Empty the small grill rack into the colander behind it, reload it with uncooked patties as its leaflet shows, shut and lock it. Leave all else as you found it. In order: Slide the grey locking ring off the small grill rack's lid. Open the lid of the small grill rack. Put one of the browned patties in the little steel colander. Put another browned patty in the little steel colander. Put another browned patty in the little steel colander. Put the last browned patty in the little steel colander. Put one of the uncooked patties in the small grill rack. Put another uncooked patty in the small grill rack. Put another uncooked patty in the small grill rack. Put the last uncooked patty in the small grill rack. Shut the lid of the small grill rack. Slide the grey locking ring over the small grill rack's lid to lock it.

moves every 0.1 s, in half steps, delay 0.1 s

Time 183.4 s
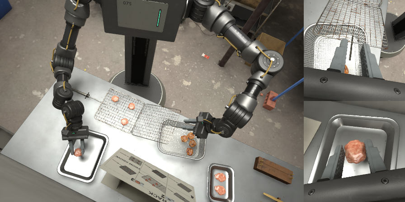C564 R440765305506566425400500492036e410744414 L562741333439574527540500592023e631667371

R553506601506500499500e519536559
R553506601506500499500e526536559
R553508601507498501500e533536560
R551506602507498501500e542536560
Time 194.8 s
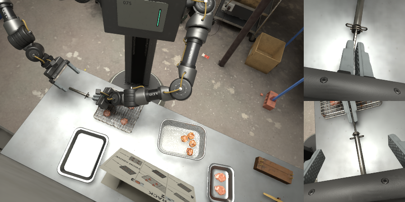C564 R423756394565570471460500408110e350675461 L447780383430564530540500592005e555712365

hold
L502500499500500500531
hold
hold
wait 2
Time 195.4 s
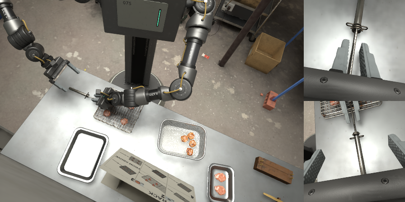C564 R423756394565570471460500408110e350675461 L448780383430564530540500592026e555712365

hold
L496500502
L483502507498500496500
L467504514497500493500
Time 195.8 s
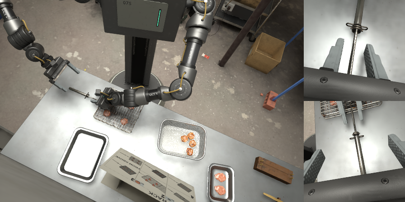C564 R423756394565570471460500408110e350675461 L447780383430565530540500592036e555712365

L458504518495498489500
L458504518494498487500
L472502512
hold
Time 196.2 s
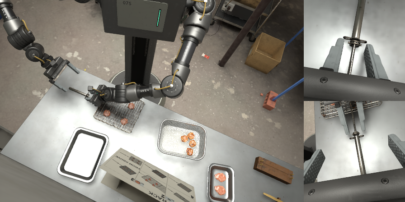C564 R423756394565570471460500408110e350675461 L439781387435570528539500592036e545711367

hold
L502500499500500500482
hold
hold
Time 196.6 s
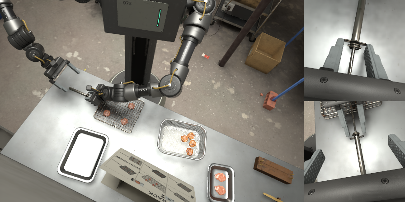C564 R423756394565571471460500408110e350675461 L439781387435571528539500592034e543710367

hold
hold
hold
L504502498
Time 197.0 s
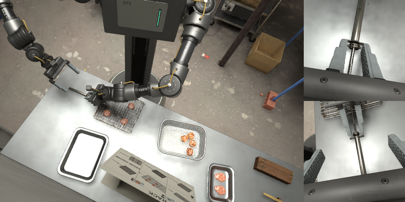C564 R423756394565570471460500408110e350675461 L439781387435571528539500592025e543710367

L509504496500500500490
L518504492
L526504489
L531504486
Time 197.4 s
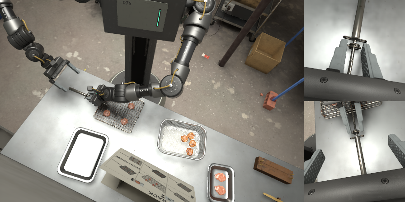C564 R423756394565570471460500408110e350675461 L441781386435571528539500592024e544710367

L533504486
L531504486
L529504487
L520504491
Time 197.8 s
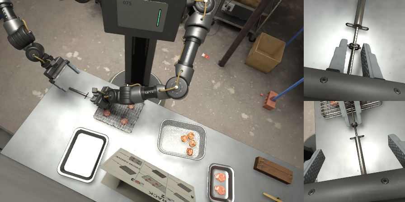C564 R423756394565570471460500408110e350675461 L447781384435571528539500592024e550710365

hold
hold
hold
L511502495
L522500490
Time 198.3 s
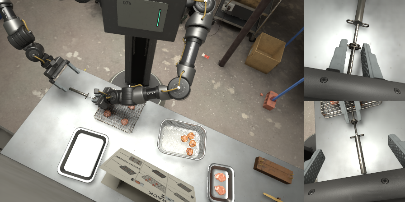C564 R423756394565570471460500408110e350675461 L448781383435570528539500592024e552710364

L531500486
L533500486
L532500488
L528500490
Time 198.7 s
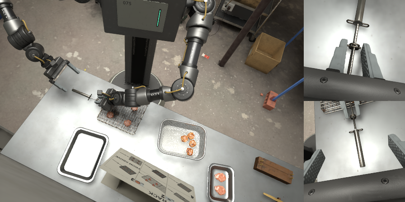C564 R423756394565570471460500408110e350675461 L453781381435571528539500592024e557709363

L517500493
hold
hold
hold
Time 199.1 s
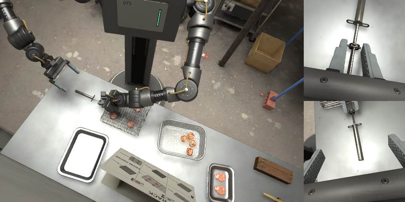C564 R423756394565570471460500408110e350675461 L457781379435571528539500592024e560709362

L500500500500500500515
hold
hold
hold
L503478501
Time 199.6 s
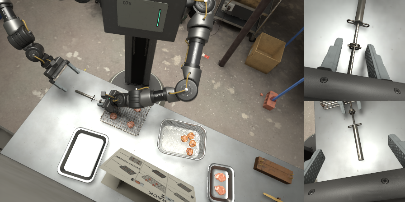C564 R423756394565570471460500408110e350675461 L457781379435571528539500592039e560709362

L504442498
L511414495500500500520
L523406492
L537408484500500500540
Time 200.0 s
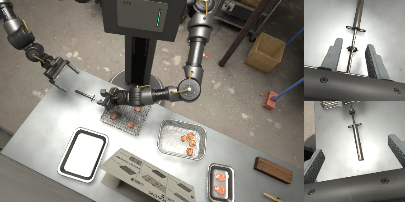C564 R423756394565570471460500408110e350675461 L457772379435571528539500592039e562703359

L546412480500500500540
L551416478500500500540
L550416478500502500537
L540434482
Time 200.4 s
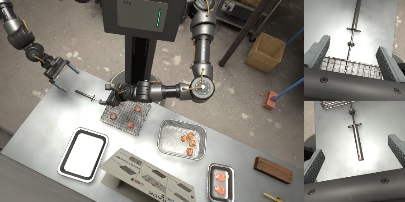C564 R423756394565570471460500408110e350675461 L466755375435571527539500592087e572692355

L522464490
hold
hold
hold
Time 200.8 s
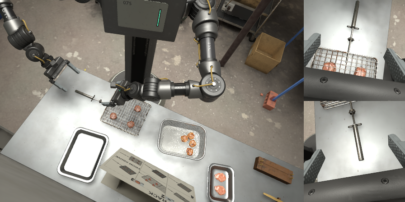C564 R423756394565570471460500408110e350675461 L471746373435571527539500592109e578686353

L501500502
hold
hold
hold
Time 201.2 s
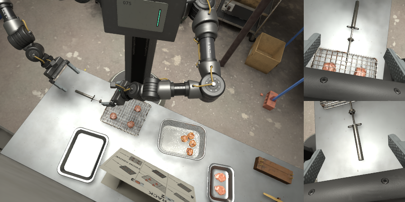C564 R423756394565570471460500408110e350675461 L471746373435571528539500592109e578686353

hold
hold
hold
hold
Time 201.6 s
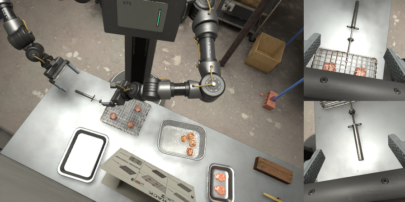C564 R423756394565570471460500408110e350675461 L471746373435571528539500592109e578686353

hold
hold
hold
hold
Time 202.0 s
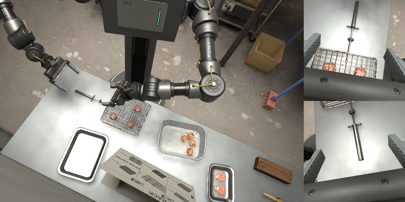C564 R423756394565570471460500408110e350675461 L471746373435571528539500592109e578686353

done
